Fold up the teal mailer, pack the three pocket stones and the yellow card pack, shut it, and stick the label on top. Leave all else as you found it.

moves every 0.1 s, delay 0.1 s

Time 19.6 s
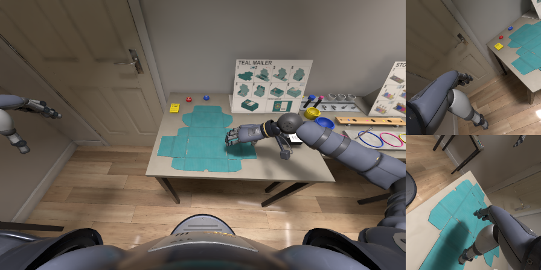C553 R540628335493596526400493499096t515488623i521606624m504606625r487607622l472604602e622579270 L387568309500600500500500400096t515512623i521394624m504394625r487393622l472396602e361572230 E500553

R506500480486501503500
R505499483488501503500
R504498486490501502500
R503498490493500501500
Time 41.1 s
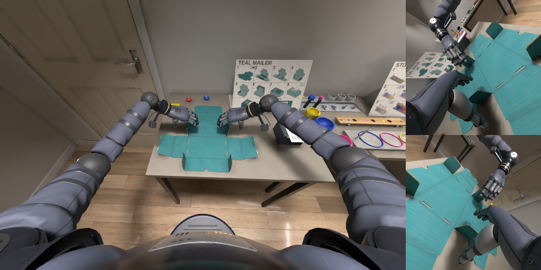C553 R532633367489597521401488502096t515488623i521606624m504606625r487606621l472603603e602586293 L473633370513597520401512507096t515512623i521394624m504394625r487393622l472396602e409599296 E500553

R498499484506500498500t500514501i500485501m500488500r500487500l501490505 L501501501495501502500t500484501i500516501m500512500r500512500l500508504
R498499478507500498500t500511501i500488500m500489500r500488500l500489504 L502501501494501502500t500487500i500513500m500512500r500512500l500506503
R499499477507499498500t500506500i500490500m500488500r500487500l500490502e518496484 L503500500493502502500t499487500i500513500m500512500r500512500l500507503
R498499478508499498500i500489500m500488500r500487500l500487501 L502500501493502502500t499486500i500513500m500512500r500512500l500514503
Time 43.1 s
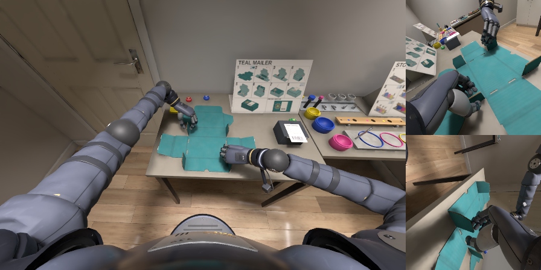C553 R528635326502575566400506497023t515528624i521565625m504566626r487566621l473568610e621588261 L476636370500596473401504513022t515472624i521435625m504434625r488434622l472432609e437579315 E500553

R500501494 L500500499498500501500
hold
hold
Rt500502500i500498500m500497500r500498500l500497500 Lt500499500i500501500m500502500r500502500l500501500
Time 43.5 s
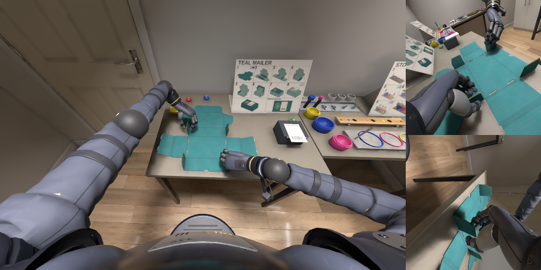C553 R528636323503572569400507497023t515528624i521566625m504566626r487566621l473568610e621589258 L476636370499595469401503514022t515472624i521435625m504434625r488434622l472432609e444572317 E500553

Rt500505499m500498499 Lt500496500m500501500
Rt500501500i500499500m500498500 L501500500t500500501i500500501m500501500
Rt500505499i500497499m500498499 Lt500495499i500502500m500502500
Rt500499500i500499500m500499500 Lt500501500i500501500m500501500
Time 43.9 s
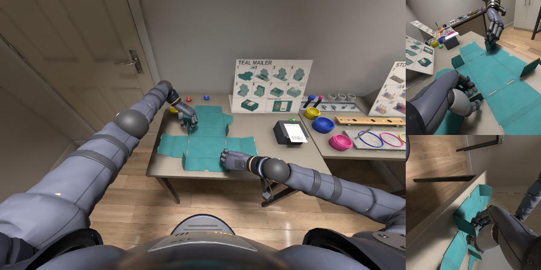C553 R528636322503572569400507497018t515531624i521564625m504564625r487564621l473566610e621589258 L476636370498595469401503514019t515470624i521435625m504436625r488436622l472433609e445572317 E500553

R500500500t500504499i500497499r500495500l500495500 Lt500498500i500503500m500502500r500503500l500503500
Rt500498501i500501501m500499501r500499500l500497500 Lt500498501i500504500m500505500r500505500l500505500
Rt500502501i500497500m500496500r500495500l500494500 Lt500497500i500504500r500505500l500505500
Ri500497501m500495500r500495500l500494500 Lt500495500i500505500m500505500r500505500l501505500
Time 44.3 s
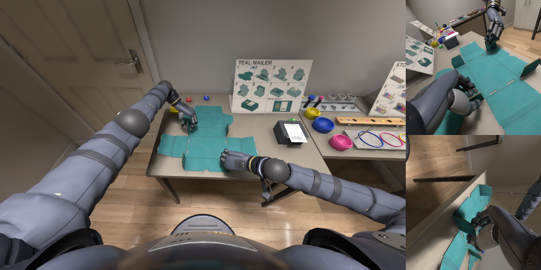C553 R528636322503572569400507497014t515533623i521562625m504562625r487561621l472562610e621589258 L476636370498595469401503514015t515468624i521438625m504438625r488438622l472436609e445572317 E500553

Rt500504500i500495500m500494500l500494500 Lt500495500i500505500m500505500r500505500l501505500
Rt500505500i500495500m500495500r500495500l500494499 Li500505500m500505500r500505500l500505500
Rt500505500i500494500m500495500r500495500 Lt500495500i500505500m500505500r500506500l500505500
Rt500504500i500495500m500495500r500495500 Lt500495500i500505500m500505500l500505500
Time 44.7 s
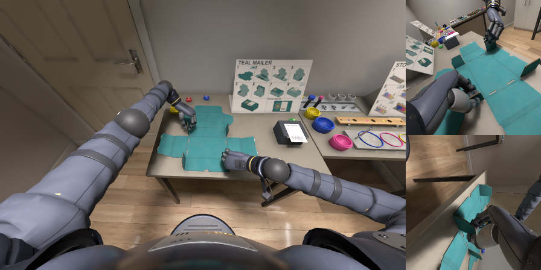C553 R528636323503572569400507497008t515535624i521558626m504557626r487556622l472556610e621589258 L476636370498595469401503514005t515464625i521443625m504444625r488444622l473441609e445572317 E500553

Rt500505500i500494500m500496500 Lt500498500m500501500r500504500l500504500
R500501501498500500500t500509497i499495498m500498499r500496500l500497500 L500501500502500500500t501489496i500505497m500502498r500504500l500504500e484515497
R499501503496500500500t502521491i499489495m500496497 L501502498504500500500t502477490i499511495m500505497e466530490
R499501506492500500500t504531484i498484491m500494495 L499502494508500499500t504468483i499516492m500508495r501505497e456537485
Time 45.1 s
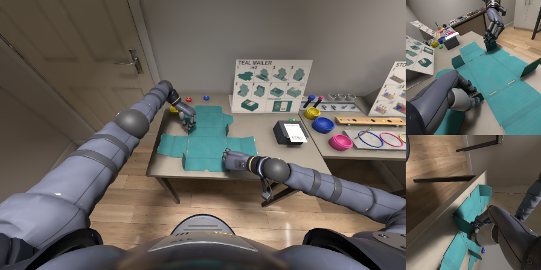C553 R528636323503573569400507497000t515538625i521554626m504552626r487551622l472553609e621589258 L476636370498595470401503514000t515462625i521447626m504447625r487449622l472448609e443574317 E500553

R500500507488500500500i499483492m500493496 L499501492511500499500t504470484r501506497e457533481
R501499508486500501500i499481492m501490496r500499500l500499500 L499500491513500499500t503471485i498518492m501509496r501506497l500502500
R501499508484500501500m501489495 L500500491516500499500r501505498
R502500510482501500500 L500500490518500499500t501470485m501507497
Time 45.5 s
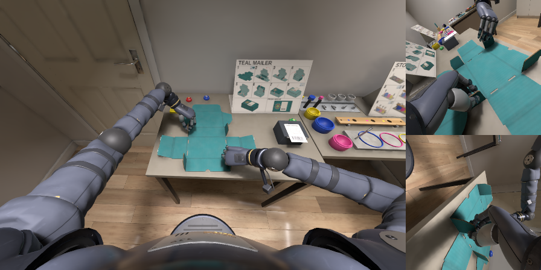C553 R528636324503581559400506496000t516542623i524554626m503553625r487548622l472550609e621587265 L477636368499598482401501515000t517459624i524447625m503448624r487451622l472449609e426587310 E500553

R501500511480501500500 L500501489519500499500t499469484i492518491m501505497
R501500511480500501500 L500502489519501499500
R502501512480500501500 L500503490519501499500
R501502512479500501500 L500504490520500499500
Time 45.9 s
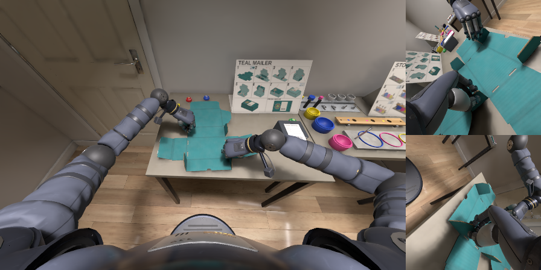C553 R528636327502593536400504495000t516541623i524553626m503553625r487548622l472550609e618584274 L476635365500600509401499514000t518460624i524447625m504450625r488452621l472451609e412596300 E500553

R501503512479501501500 L499504490520500499500
R501504511480501500500 L499505490519500499500
R501505511482500500500 L499507490517500499500
R501506511484500500500 L500508490515500499500t501471485m500507496
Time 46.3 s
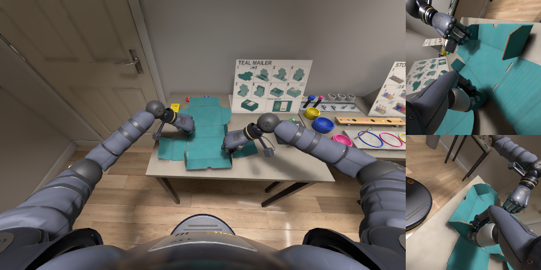C553 R528636331500600505400500494000t516541624i524552626m503553625r487548622l472550609e612585282 L476635362501592540401496514000t516459624i521447625m505449625r488451622l472451609e403601290 E500553

R501507510489500500500 L499509490510501500500
R501508510i495482491 L499510490
R501509511 L499511490500500500500
R502511512 L499513490
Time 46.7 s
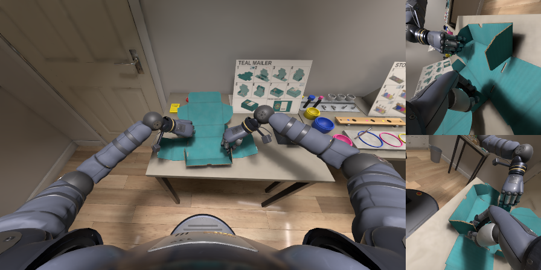C553 R528636335499599490400499494000t516541623i524552626m503553625r487548622l472550609e607586288 L476636358503584554401495514000t515459624i521447625m504449625r488452622l472451609e398604283 E500553

R502513512 L498515490
R502514512 L498518489
R503517511t503528486i495481490m502487493 L499522490
R502518509 L499524493
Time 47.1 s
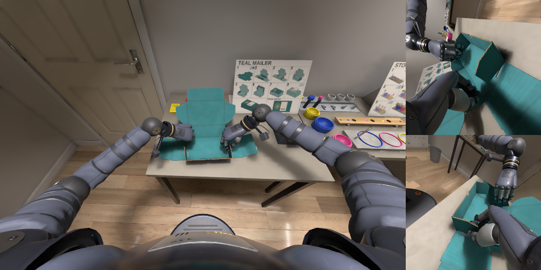C552 R528639339499599489400498494000t516541623i524553626m503554626r487548622l472550609e604587291 L476638354503584555401495513000t514459623i521446626m504449624r488452621l472451609e396606279 E500553

R502510503 L498521497
R502499496e507496497 Lt504472487i499521490
R501493490e511493495
R500492487t503522490i497485493m503489494
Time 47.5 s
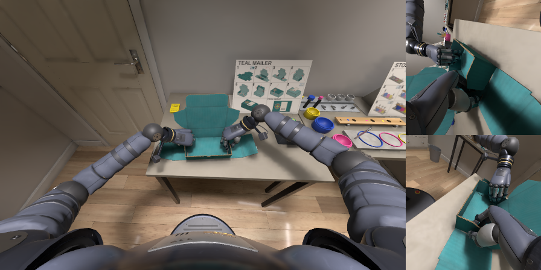C553 R529640340499599489400499494000t515541623i522553625m502554626r487548622l472550609e604587291 L476642351503584555401495513000t515458623i520445626m504448624r488452621l472451609e395607277 E500553

R500495491t501509497i499494498m501496499
R500498497t500499500i501500500m499502501r500501500l500501500
Rt500499500i503502500m499503501r500502500l500502500
Rt500498499i502503499m499505500r500504500l500504500
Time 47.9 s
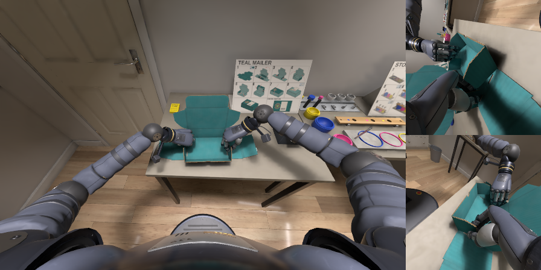C553 R528637336500599490400499494000t516540624i521554626m503553625r487548622l472550609e606585289 L476642351503584554401495514000t515458623i520445626m504448624r488452621l472451609e395607276 E500553

Rt499497500i501504500m499505500r500505500l500505500
Rt499488500i500512500m500512500r499519501l501512500
Rm501510500r500516501l500513500
Ri499507500r501511499
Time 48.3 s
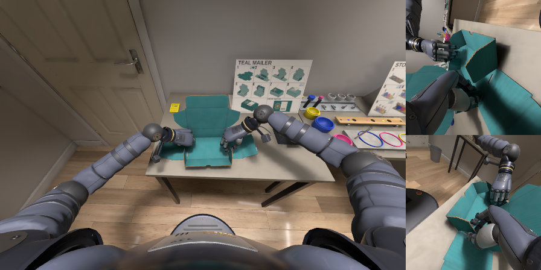C553 R529637336500599490400499494010t515535624i523560626m502561626r487556622l472556609e606585289 L476642351503584554401495514000t515458623i520445626m504448624r488452621l472451609e395607276 E500553

Rt500496501m502502500r501504499l500508500
hold
hold
R500500502500501501500 Li500522489
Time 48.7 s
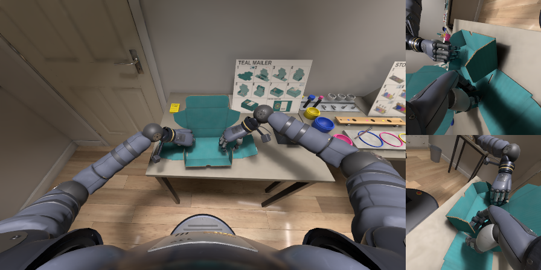C553 R529637336500599490400499494026t515526624i522567625m504567626r488567621l472568609e606585289 L476642351503584554401495514000t515458623i520445626m504448624r488452621l472451609e395607276 E500553

R500493501501503507500
R501485499503504514500
R502481497505505517500
R501480497505506518500
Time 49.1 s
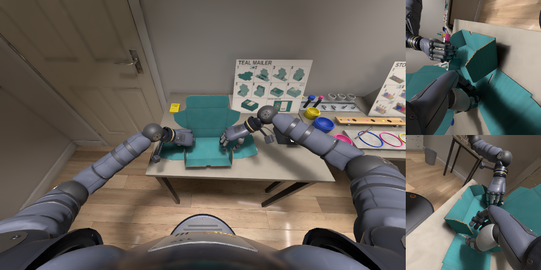C553 R528635336493599491400492497026t515526625i522567626m504567626r488568621l472570609e610586285 L476642351503584554401495514000t515458623i519445626m504448624r488452621l472451609e395607276 E500553

R500481498504506519500
R499482499504505518500
R499489500502503511500
hold
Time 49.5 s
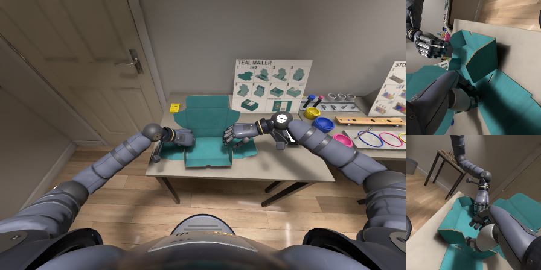C553 R528626334466594500406466503026t515526625i522567626m504567626r488568621l472570609e616587274 L476642351503584554401495514000t515458623i519445626m504448624r488452621l472451609e395607276 E500553

R499501502500500501500
hold
hold
hold
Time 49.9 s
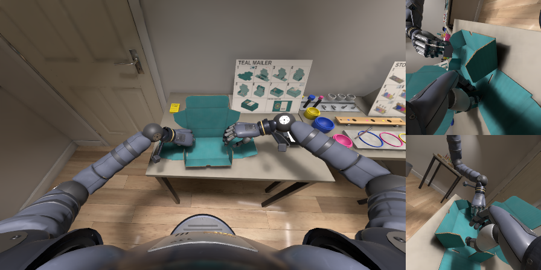C553 R527624334459591502409459504026t515526625i522567626m504567626r488568621l472570609e616588273 L476642351503584554401495514000t515458623i519445626m504448624r488452621l472451609e395607276 E500553

Lt504473487i500523489m500507498r500503499
R499501502
R499501503
hold
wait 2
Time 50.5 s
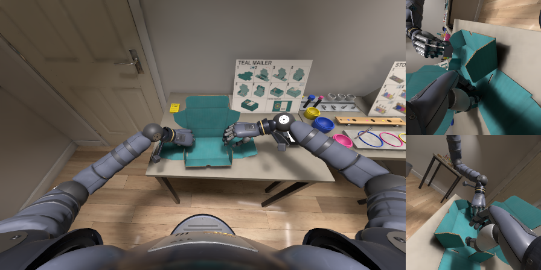C553 R527624335460591502409459504026t515526625i522567626m504567626r488568621l472570609e616588274 L476642351503584554401495514000t515458623i520445626m503448625r487452622l472451609e395607276 E500553

Rt503502500i500504500
Rt525513498i501523500m500512503r500504501l500501500
Rt546532486i502544495m499539503r499520503l497510500
Rt548549470i504562479m500569489r497549496l492527496
Rt524558458i504554471m500565479r496562482l490541485
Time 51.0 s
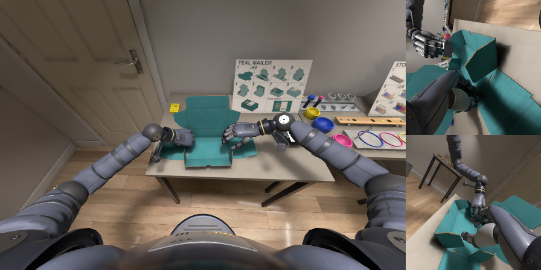C553 R527624335460591502409459504033t540538623i523590626m504582629r487574623l472572609e616588274 L476642351503584554401495514000t515458623i520445626m503448625r487452622l472451609e395607276 E500553

Rt495550461i503530478r497549478l492537482
Rt486530476i501511489m501516488l496525482
Rt489513490i500503496m501510490r499510491 Lt503474487i499524488m502507496
Rt495504497r499506494l499505494
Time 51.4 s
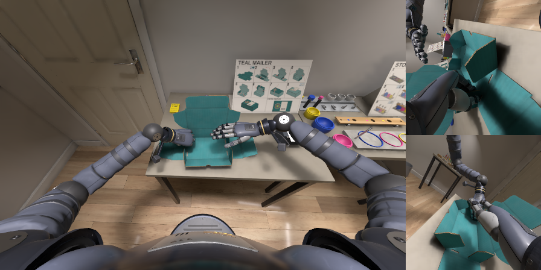C553 R527624335460591502409459504029t561600577i526641599m504647609r483638604l461617592e616588274 L476643351503584554401495514000t515458623i520445626m503448625r487452622l472451609e395607276 E500553

R498510498500499501500m500504495r499505495l499503497 L497508501498498501500t502479491i499520491m501506497
R494528492500497503500 L497508495498494501500t501483493i499518492m500504498r501502499
R492543486499496504500t500500501 L497509492498493501500t500485494i498516493
R491547483500496505500e489521491 L498510493t501485494i495514494m500502499r501502499
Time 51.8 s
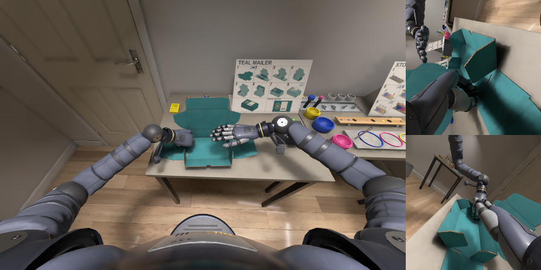C553 R526629333458591502409458502029t555604574i526643597m505653602r482644598l460623585e615591272 L476643350501584554401495510000t515460624i524447626m505449625r487452622l472451609e395608275 E500553

R492540486500496504500 L498509497t502484494i494511495m500501500r500502499
R496528493 Lt504485495i498510495m500501500
R498515500 Lt506486496i500509496
R500505506
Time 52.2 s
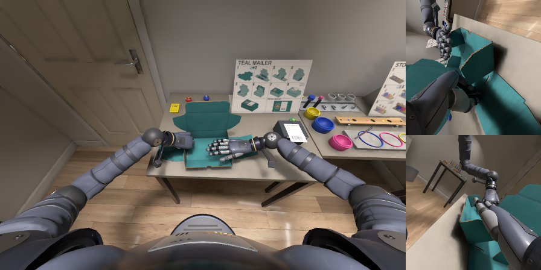C553 R523646327453588499412453498029t556604575i526643597m505653602r482644598l460623585e610598269 L475644348499584554400495507000t512462624i521448625m504448625r487450622l472451609e395608273 E500553

R500503509 Lt506487496
R500503512
R500504512
R500506512t499500500
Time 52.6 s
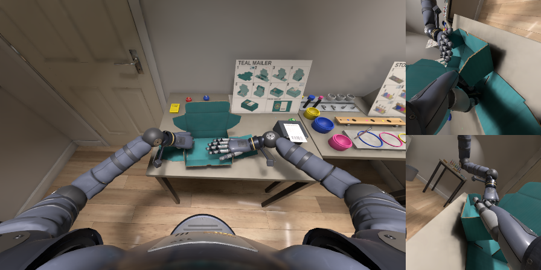C553 R523646330453588499412453498029t556604574i526643597m505653602r482644598l460623585e609599271 L475645348499584554400495507000t513462624i521448625m504448625r487450622l472451609e395608273 E500553

R500507512
R499508512t499500500
R499509511t499500500 Lt507487496i499508497
R499510511t498501500
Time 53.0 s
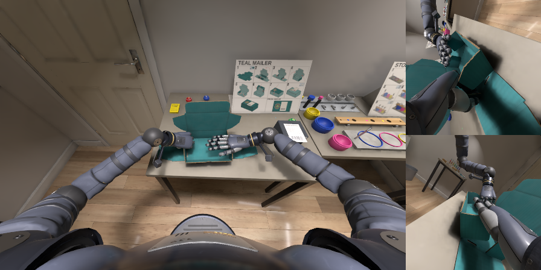C553 R522645335453588499412453498029t555604574i526643597m505653602r482644598l460623585e607600274 L475645348499584554400495507000t513462624i521448625m504448625r487450622l472451609e395608273 E500553

R499511511t500500501
R499511511 L499506501
R499511510500500500500
R499511508498500500500 L499506501
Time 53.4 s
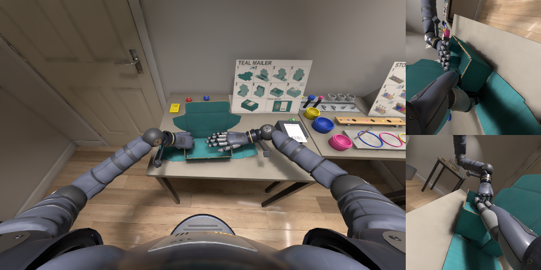C553 R522646339454589498411453498028t554605574i526643597m505653602r482644598l460623585e604600278 L475645348499584554400495507000t514462625i520448625m504448625r487451622l472451609e395608273 E500553

R499511507497500501500
R499512507497500501500t501499501
R500512505496500500500
R500511500493500500500
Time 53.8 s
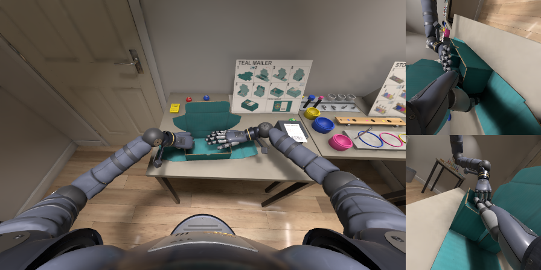C553 R522648343453588494412453501029t554605575i526643597m505653602r482644598l460623585e600601281 L475645348499584554400495507000t514462625i520448625m504448625r487451622l472451609e395608273 E500553

R500510496493500500500t502499500
hold
Rt503499500
hold
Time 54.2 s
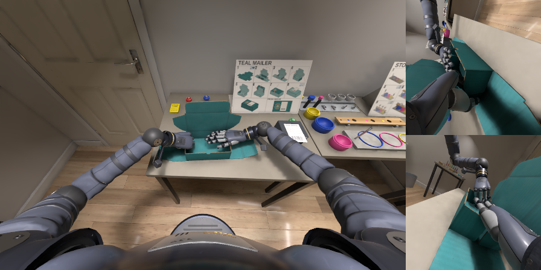C553 R522649343454588487411454504029t554604575i526643597m505653602r482644598l460623585e598601283 L475645348499584554400495507000t514462625i520448625m504448625r487451622l472451609e395608273 E500553

Rt503499500
Rt503499500
R500508497498500501500t503499500 L499505501t503492498i500504499m500501500r501501500
R501508495495499500500t501499500 L499504501t500499500i500501500m500501500r500501500
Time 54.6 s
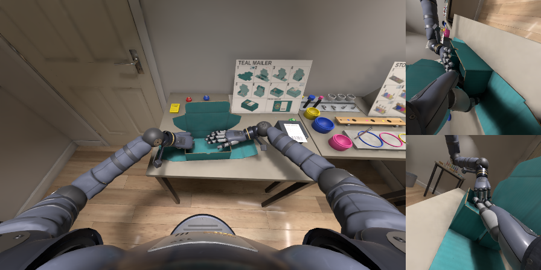C553 R522649343454588487411454504030t556604575i526643597m505653602r482644598l460623585e598601283 L475645348499584554400495507000t514462625i520448625m504448625r487451622l472451609e395608273 E500553

R501508495495498500500 L499502501t500501500i500499500m500499500r500499500l500498500
R501508496t499500500 L499500502t500502500i500497500m500497500r500497500l500497500
Rt495502500 L499493500t501499500i500500499m500499500r500500499l500499500
Rt496502500 L499481496t501501500i500499500m500499500r500499500l500499500
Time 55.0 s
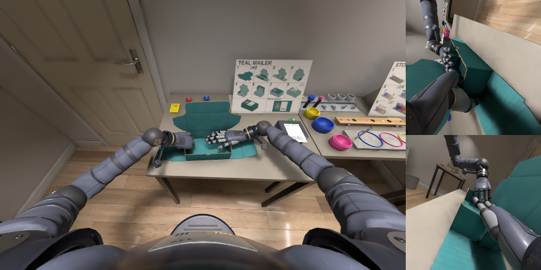C553 R522649342454588484411454504031t558602574i526643597m505653602r482644598l460623585e598601284 L475644348499585553400494507002t514464625i520446625m504447626r487449622l472450609e395608273 E500553

Rt499500499 L499472493499500497500t501508500i500491500m500490500r500490500l499488500
Rt503499499 L496469493495500492500t500516500i500484500m500486500r499479500l500479500
Rt503498500 L491470495491500488500t500521499i500481500m500476500r500477500l500474500
Rt503498500 L486472498489500486500t500515499i501483500m500483500r501484500
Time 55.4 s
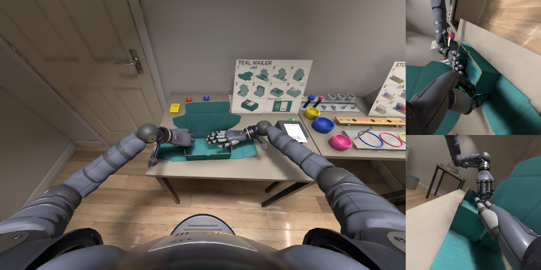C553 R522649342454587484411454504029t554604574i526643597m505653602r482644598l460623585e597601284 L475634345503586550400500507017t515471625i520438625m504438625r487439622l471439610e391605274 E500553

L480477500489500486500m500489499r501490499l501488499
Rt502499500 L473485501489500486500m500496500
Rt503499501 L469492502489500486500i500498500
Rt501500501 L467497503489500485500
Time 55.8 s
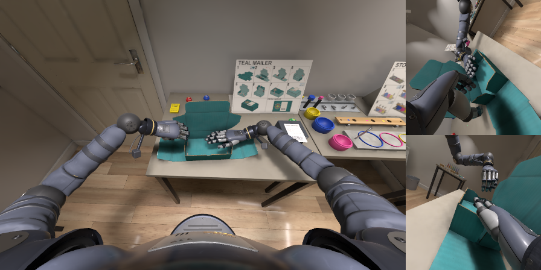C553 R522648342454587483411454504030t555603573i526643597m505653602r482644598l460623585e597600284 L467624343522591536402521505049t515485624i521422625m504421625r487421621l472419609e384600271 E500553

Rt501500501 L466501503488500485500
L466502503489500485500
L467504503489500486500
L469509503489500486500
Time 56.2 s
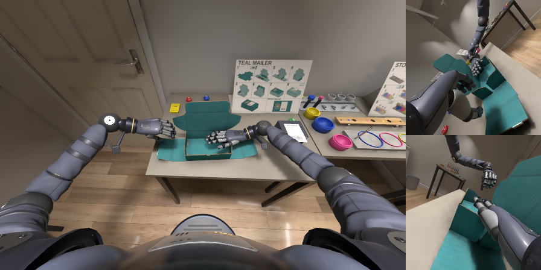C553 R522649342454587483411454504030t557603574i526643597m505653602r482644598l460623585e598601284 L455623343539589523408540501050t515486624i521421625m504420626r487421621l472418609e380599265 E500553

Rt500500501 L475516503490501487500
L484526503491501489500
L493531503493500492500
Rt501500500 L500532502
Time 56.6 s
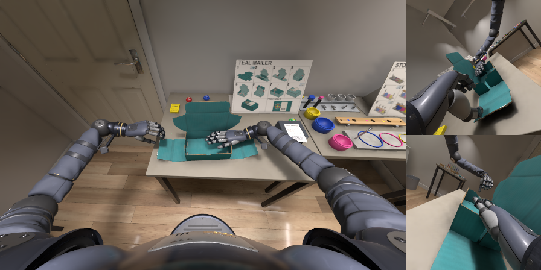C553 R522649342454587484411454504030t557603575i526643597m505653602r482644598l460623585e598601284 L443629344559581509420559494050t515486624i521421625m504420626r487420621l472418609e383603265 E500553

Rt499501500 L503526501
L503514500
Rt501500500
Rt498501500 L500501501
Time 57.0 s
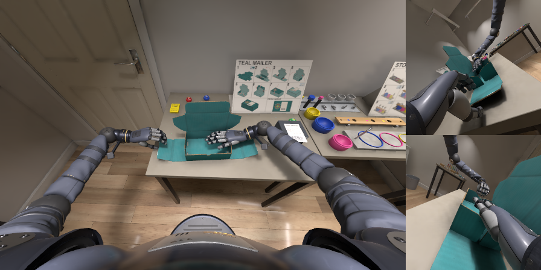C553 R522649342454588484411454504030t557603575i526643597m505653602r482644598l460623585e598601284 L443640344561579507422562491050t515486624i521421625m504420626r487420621l472418609e388606265 E500553

hold
Rt501499500
Rt501499500
Rt500499500
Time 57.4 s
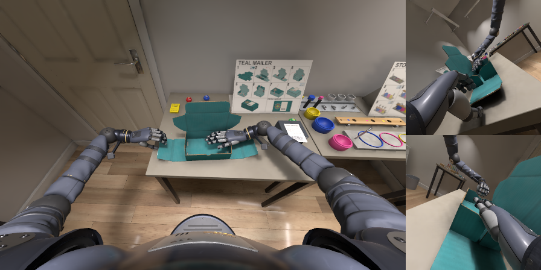C553 R522649342454588484411454504029t555604574i526643597m505653602r482644598l460623585e598601284 L443640344561579507422561491050t515486624i521421625m504420626r487420621l472418609e388606265 E500553

L501500502
Rt502499500
Rt504499500
hold
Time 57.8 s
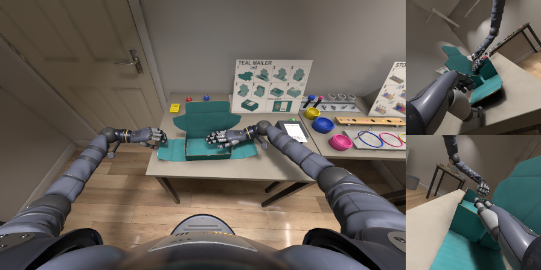C553 R522649342454587483411454504029t554604574i526643597m505653602r482644598l460623585e597601284 L443640344561579507421561491050t515486624i521421625m504420626r487420621l472418609e388606266 E500553

Rt503499500
Rt499500500
hold
R500510498502500501500e501502498
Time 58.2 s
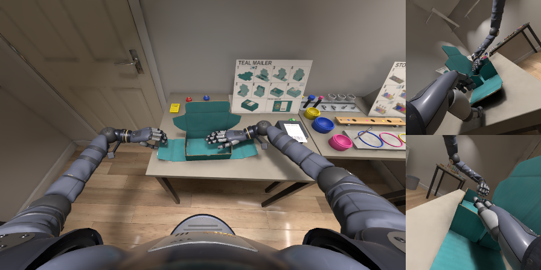C553 R522649342454587483411454504030t557603574i526643597m505653602r482644598l460623585e598601284 L443640344561579507421561491050t515486624i521421625m504420626r487420621l472418609e388606266 E500553

R500511499505500501500
R500511498505500501500t501500500
hold
hold
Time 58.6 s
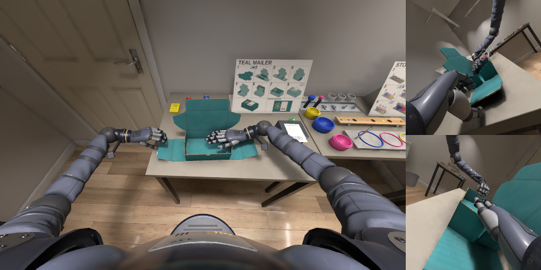C553 R522649343454588488411454501029t555604574i526643597m505653602r482644598l460623585e598600283 L443639344561579507421561491050t515486624i521421625m504420626r487420621l472418609e388606265 E500553

hold
hold
hold
L498489501t500496500i500503500m500504499r500503500l500505500
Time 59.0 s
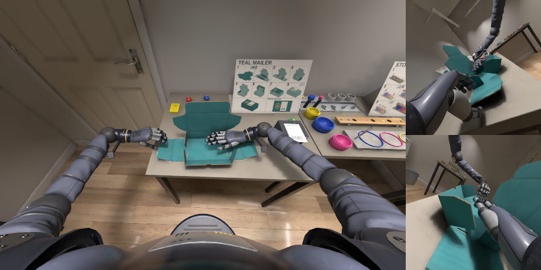C553 R522650343454588491411453500029t556604574i526643597m505653602r482644598l460623585e599601283 L443639344561579507421561491050t515486624i521421625m504420626r487420621l472418609e388606266 E500553

L497477501t500488500i500511500m500512499r500512500l500513500
L497471500502500503500t500488500i500512500m500512500
L500472500505500506500t500498500i500501500m499500500r500505500l500504500
L508476500508500510500t501494499i500502500m499500500r500503500l500502500
